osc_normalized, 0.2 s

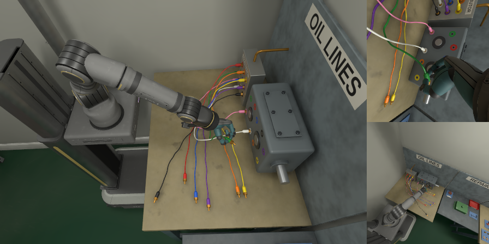R 555 -181 139, 36 -58 -73, 72 67 -18, 2, tips 15 29 90, 16 50 91, 5 38 53. Base. Camera 431 -516 810, -5 54 -84, 100 -1 -7

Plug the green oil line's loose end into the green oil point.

[0.029, 0.272, 0.080, -0.037, 0.061, 0.281, 0.99, 0.001, 0.013, -0.006, -0.002, -0.007, -0.007, 0.000, 0.000, 0.000, 0.000, 0.000, 0.000]
